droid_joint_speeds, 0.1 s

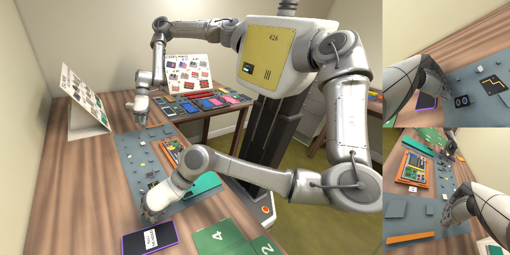R joints 65 72 -102 117 54 -17 19, 547 -239 53, 0 0 -100, 50 87 0, 0, tips 19 44 122, 20 57 123, 7 47 73, -11 45 65. L joints 33 43 -58 103 16 -63 78, 652 188 14, 4 -14 -99, -99 -11 -2, 0, tips 18 -43 122, 19 -60 124, 7 -47 73, -11 -44 66. Torso joints 734. Base. Camera 744 495 528, -45 -71 -54, -86 50 7

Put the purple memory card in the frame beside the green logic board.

[0.04, 0.02, -0.02, 0.02, 0.03, 0.00, -0.01, 1.00, 0.000, 0.000, 0.000, 0.000, 0.000, 0.000, 0.000, 0.000, 0.000, 0.000, 0.000, 0.000, -0.01, -0.04, -0.02, 0.37, -0.05, -0.24, 0.25, 1.00, 0.000, 0.000, 0.000, 0.000, 0.000, 0.000, 0.000, 0.000, 0.000, 0.000, 0.000, 0.000, -0.014, 0.000, 0.000, 0.00]
